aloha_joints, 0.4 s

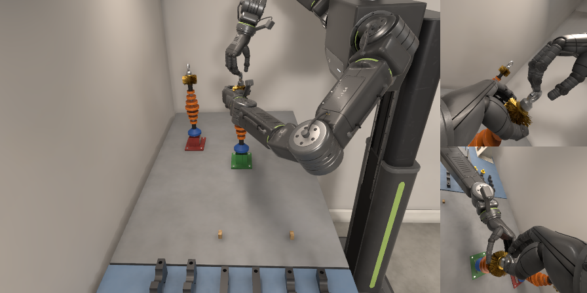R joints 133 34 -124 127 94 -49 52, 407 -61 365, -18 -14 -98, 79 57 -22, 17, tips 12 24 104, 18 55 105, 3 54 105, -11 54 102, -24 54 92. L joints 45 40 -72 109 134 -14 6, 416 -65 297, -43 -90 -9, -90 43 -1, 49, tips 12 -8 104, 18 -70 105, 4 -70 105, -10 -70 102, -24 -67 92. Torso joints 839. Base. Camera 412 975 663, 7 -87 -49, -100 -5 -4
[0.777, 0.701, -1.253, 1.911, 2.337, -0.252, 0.106, 0.61, 0.012, -0.008, 0.104, 0.018, -0.070, 0.105, 0.004, -0.070, 0.105, -0.010, -0.070, 0.102, -0.024, -0.067, 0.092, 2.315, 0.587, -2.162, 2.210, 1.649, -0.851, 0.911, 0.22, 0.012, 0.024, 0.104, 0.018, 0.055, 0.105, 0.003, 0.054, 0.105, -0.011, 0.054, 0.102, -0.024, 0.054, 0.092, 0.839, 0.000, 0.000, 0.000]

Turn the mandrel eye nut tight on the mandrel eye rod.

[0.775, 0.701, -1.251, 1.910, 2.337, -0.254, 0.105, 0.42, 0.013, -0.030, 0.101, 0.017, -0.058, 0.104, 0.004, -0.064, 0.104, -0.010, -0.065, 0.102, -0.023, -0.067, 0.092, 2.005, 0.703, -1.886, 2.011, 2.113, -1.054, -0.621, 0.21, 0.013, 0.024, 0.104, 0.017, 0.054, 0.105, 0.003, 0.054, 0.106, -0.010, 0.054, 0.102, -0.024, 0.056, 0.092, 0.839, 0.000, 0.000, 0.000]
